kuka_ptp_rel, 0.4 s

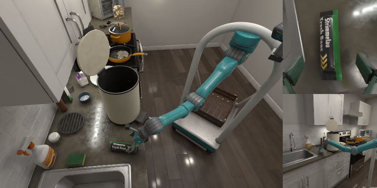R joints 9 58 54 -21 -83 -132, 1168 -228 987, 41 -43 -80, -84 -53 -14, 96. Camera 1394 73 1831, -50 -44 -74, -65 76 -1

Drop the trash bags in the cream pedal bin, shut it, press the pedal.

PTP_REL {A1 1.42, A2 3.15, A3 -12.32, A4 0.04, A5 9.09, A6 2.32}
GRIP(56.0)
